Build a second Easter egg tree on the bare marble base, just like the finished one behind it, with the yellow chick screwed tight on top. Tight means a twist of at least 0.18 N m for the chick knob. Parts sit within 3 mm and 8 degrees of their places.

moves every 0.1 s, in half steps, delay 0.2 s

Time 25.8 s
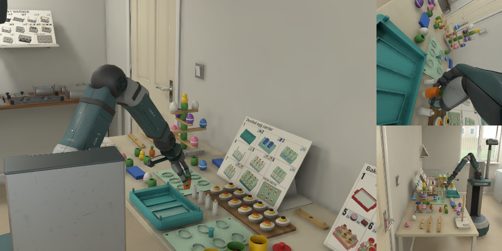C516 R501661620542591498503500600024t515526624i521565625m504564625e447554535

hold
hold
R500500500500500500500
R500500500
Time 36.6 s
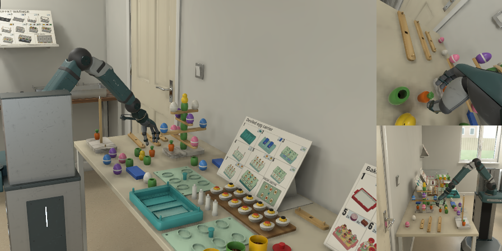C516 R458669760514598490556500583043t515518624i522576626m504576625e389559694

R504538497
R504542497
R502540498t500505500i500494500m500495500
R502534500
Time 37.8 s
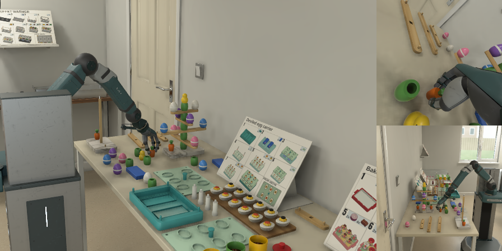C516 R459681760515598490556500583027t515524625i522566626m504566626e393565698

Rt500508498i499494498m500500499
R500490500t500509498i500494498m500498499
R500472500t500510498i500493498
R489454506
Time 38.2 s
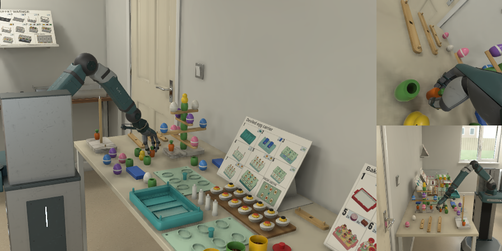C516 R459681760515598490556500583025t515525624i521565626m504566625e393565698

R472442515500496500500t501510498i499492498
R447444523500490500500m500497499
R424452530500484500500
R406464533500482500500t501510498
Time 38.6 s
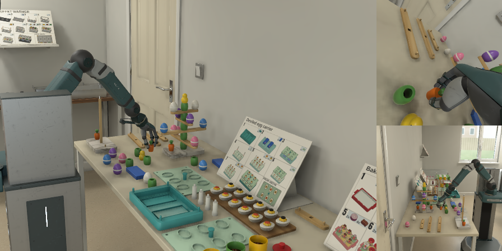C516 R456672761515598491555500584024t515526624i521564626m504566625e389560695

R398474532500482500500t501512498i500491498
R393482529500480502500t501513497i500490497m500496499
R391490527498480502500
R391498525498478502500
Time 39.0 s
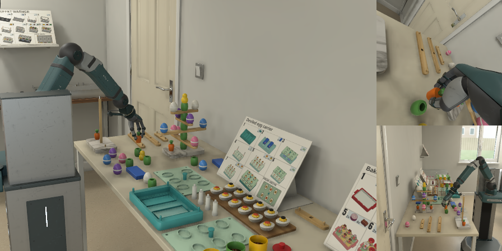C516 R438664767516598493544499590024t515526624i521564626m504566625e378553693

R389504526500478500500
R393514525500478500500
R396528522500480502500
R414532520500482502500
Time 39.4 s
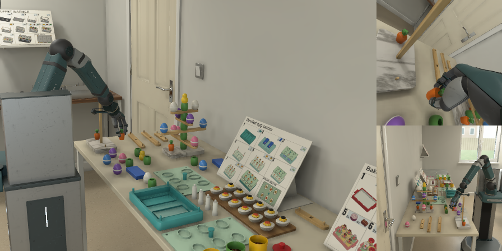C516 R416663772517598495529500596024t514526624i522564626m504566625e369550691

R438528516500488502500
R461520510500492502500
R481508505
hold
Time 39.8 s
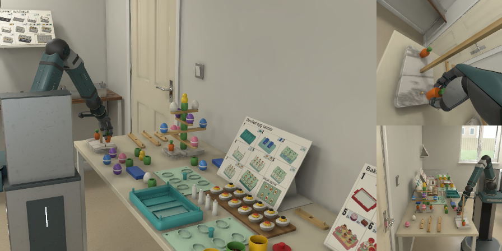C516 R398669776518598497517500599024t514526624i522564626m504566625e365550695

hold
hold
R498506500
R498512498
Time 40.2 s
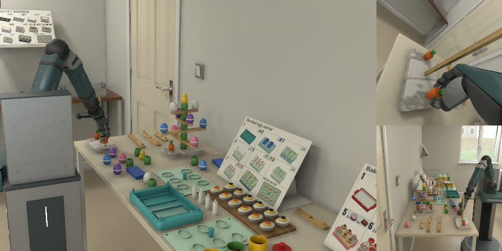C516 R396670777517598497515500599024t514526624i522564626m504566625e365551696

R500516498
R500518500
R500520500
R500518500
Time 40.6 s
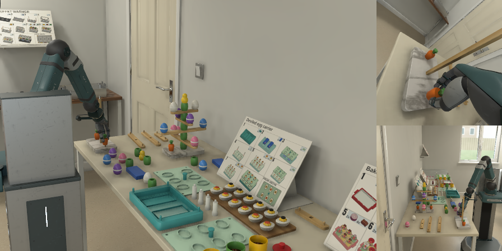C516 R396672777517598497515500599024t514526624i522564626m504566625e365551697

R500510500
hold
hold
Rt502510498i499493498m500497499
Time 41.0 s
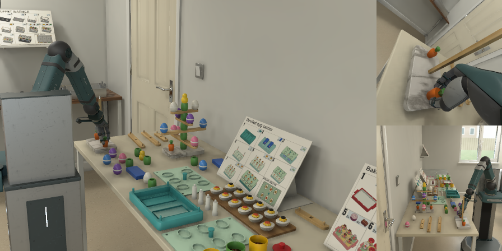C516 R396675777517598498515500599024t514526624i522563625m504566625e366553699

R500500500t501503499i500498499m500499499
Rt500499500i500501500m500501500
Rt500497500i500503500m500503500
Rt500495500i500505500m500505500
R500496500t500491500i500513500m500510500
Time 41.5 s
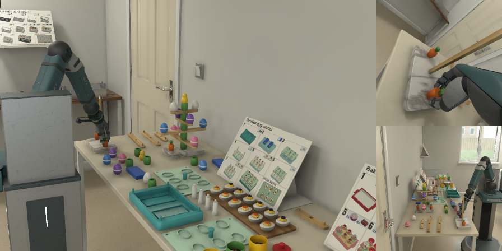C516 R396675777517598497515500599026t514524624i522564625m504566625e366553699

R500482500t501495500i500510500m500508500
R502466500i499506500
R504454497500500498500t501498500i499503500m501503500
R511448494501498496500
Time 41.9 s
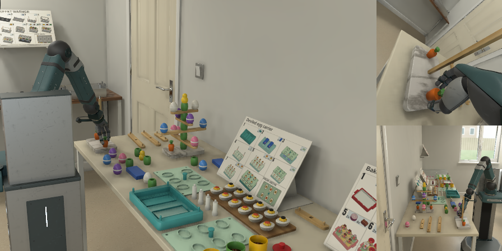C516 R396674777517598497515500599043t514517624i522575626m503575625e366552698

R534458484500496490500
R556474473501494484500
R574492466500490476500
R583504463499488470500
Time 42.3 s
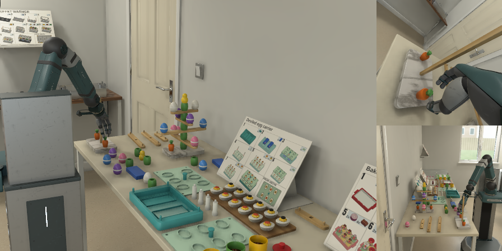C516 R399664775521598498514499599047t515516624i521578626m504578625e364548691

R587514460499486466500
R589522460496486464500
R585526460496488464500
R579530463497490466500
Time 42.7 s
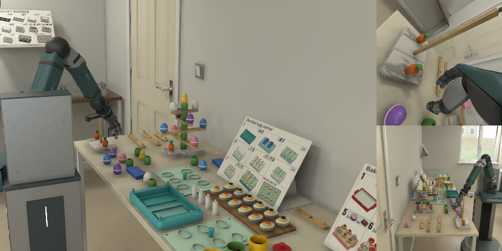C516 R416664768541591501505497600047t515515624i521578626m504578625e368548689

R564528470498494472500
R545522479497496480500
R522512488
hold
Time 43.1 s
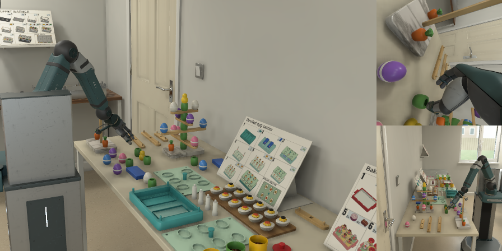C516 R433669761561579503497499600047t515515624i521578626m504578625e376552692

hold
hold
R508518499
R514534500500502500500
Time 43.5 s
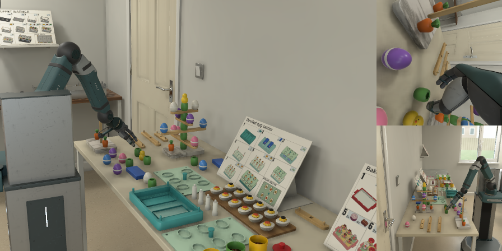C516 R436671759564577503496500600047t515515624i521578626m504578625e377553693

R516542501500502500500
R514540500500502500500t500506500i500495500m500495500
R512536500
R512530500500502500500i500495500m500495500
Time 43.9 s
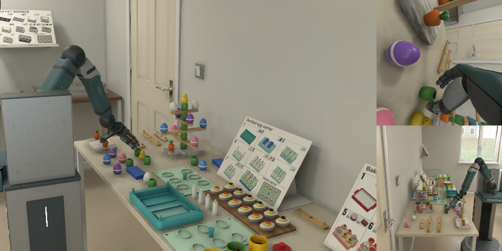C516 R438678760564577502497500600047t515515624i521578626m504578625e381557696

R508518499t500504500i500494500m500495500
Rt500504500i500494500m500495500
Rt500504500i500494500m500495500
Rt500499500i500499500m500495500
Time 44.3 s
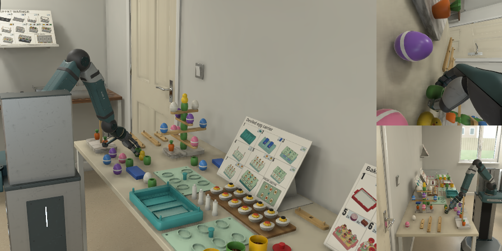C516 R440683759564577501499500600034t515522624i521571626m505571625e385561700

Rt500501500i500498500m499500500
Rt500507499i500495499m500499500
R500496500t501512498i500493498m500499499
R500480500m500497499
R496460503t501511497i500492498m500496498
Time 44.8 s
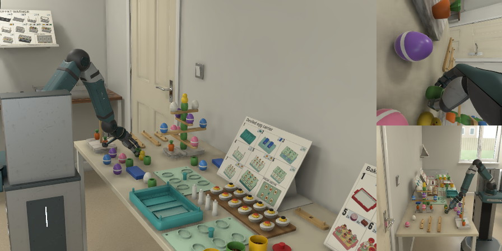C516 R440683759564577501498500600031t515522625i521568626m504568626e385561700

R487436508500496500500t501511498m500496499
R476420516500494500500
R464412528500490500500
R453410536500488500500t501512498
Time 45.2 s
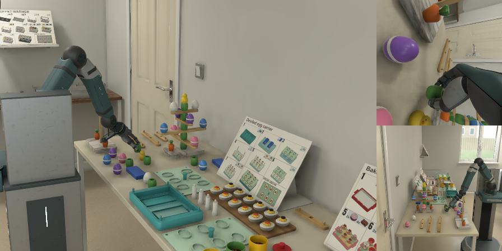C516 R439675760564577502497500600029t515523624i521568625m504568625e381556696

R448410541500486500500i499491498
R446410541500486500500t501514497m500496499
R446412541500486500500t501515497i499490498
R446412541500486500500
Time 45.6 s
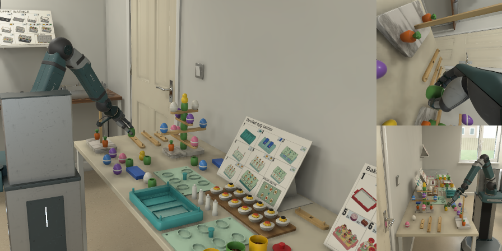C516 R430656767564576507489500599029t515523625i521568626m504568625e369548686

R444412541500486502500
R444412541500486502500i500489497m500495498
R442414542500486500500
R438416542500486500500
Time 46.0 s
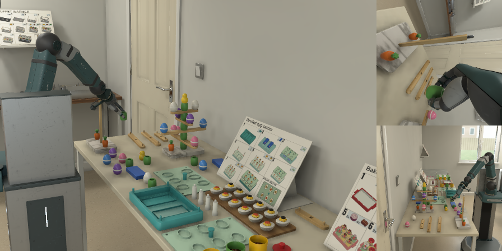C516 R419637776563576513479500598029t515524625i521568626m504568626e361543678

R432420543500484500500
R427428540500484500500
R420444535502484500500
R420462529500484502500
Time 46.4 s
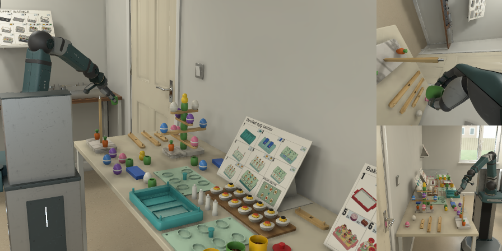C516 R406619785561576520468501595029t515523625i521568626m504567625e355541673

R432482521500486500500
R450494514500490500500
R473502506
hold
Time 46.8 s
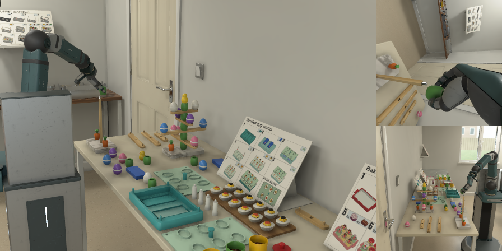C516 R390610791558576527457500590029t515523625i521568626m504567625e353541670

R496500501500500500500
hold
hold
hold
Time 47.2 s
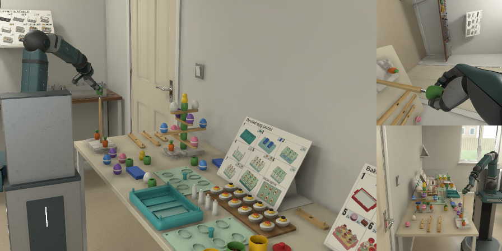C516 R387610792557577529455500589029t515523625i521568626m504567625e352541670

R502506500
R502512498
R500520498
R500526500
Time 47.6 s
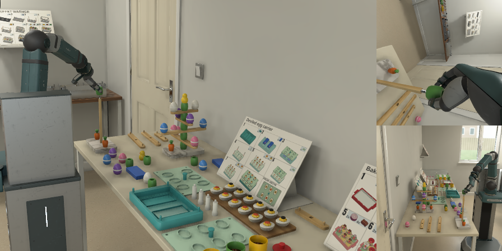C516 R387611792557577529455500589029t515523625i521568626m504567625e352541671

R500532500
R500536500
R500550500
R500568500
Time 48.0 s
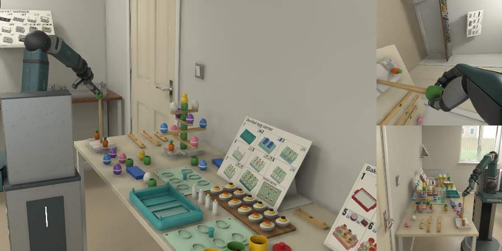C516 R387617791557577529455500589029t515523625i521568626m504567625e353541672

R500582502
R500588500
R500592500m501496499
R500592500
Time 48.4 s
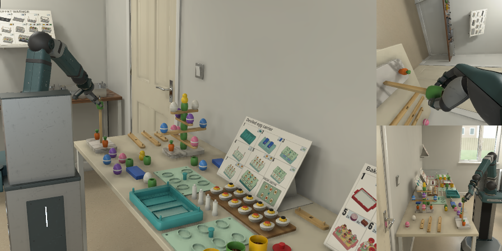C516 R387632792557577529455500589029t515523625i521568626m504567625e354542678

R498592500
R498590500
R498590500
R500590500
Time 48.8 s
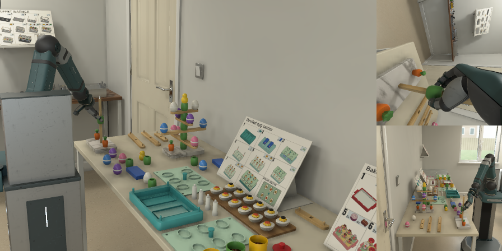C516 R387652792557577529455500589029t515523625i521568626m505567625e357547689

R500586498
R500578498
R498558498
R498536500
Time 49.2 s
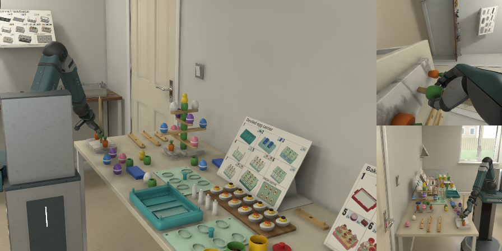C516 R387670792558577528455500589029t515523625i521568626m505567625e360554702

R498516500
hold
R500502500500500500500
hold
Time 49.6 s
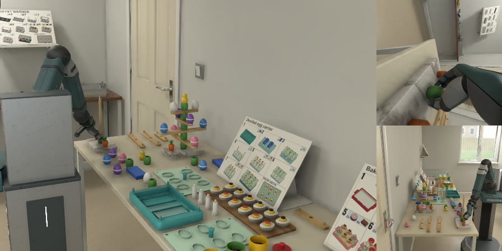C516 R387677792558577529455500589029t515523625i521568626m505567625e362558708

Rt502511497i499493498m500497499
Rt501504500i500498500m500499500
R498500500t500499500i500501500m500501500
Rt500497500i500503500m500503500
Rt500496500i500505500m500505500
Rt500492500i500510500m500510500
